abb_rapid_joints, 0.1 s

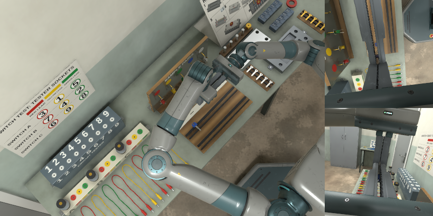R joints 51 33 -48 109 -61 40 131, 568 54 352, 0 100 0, 100 0 0, 6. L joints 100 26 -82 102 101 -100 -12, 568 79 321, 0 0 -100, -100 0 0, 1. Torso joints 749. Base. Camera 185 508 1813, 30 -19 -94, -71 -70 -8
T_ROB_R: MoveAbsJ [50.8,32.9,-47.8,109.0,-60.8,40.1,130.7], vmax, fine, tool0;
T_ROB_R: g_MoveTo 5.9;
T_ROB_L: MoveAbsJ [99.9,25.6,-81.9,102.2,101.2,-100.3,-11.8], vmax, fine, tool0;
T_ROB_L: g_MoveTo 1.1;
Set_torso [748.8];
Set_base [0.0,0.0,0.0];

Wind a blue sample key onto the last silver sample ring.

T_ROB_R: MoveAbsJ [50.7,33.1,-47.6,109.1,-60.6,40.2,130.5], vmax, fine, tool0;
T_ROB_R: g_MoveTo 0.0;
T_ROB_L: MoveAbsJ [99.9,25.6,-81.8,102.2,101.3,-100.3,-11.8], vmax, fine, tool0;
T_ROB_L: g_MoveTo 0.0;
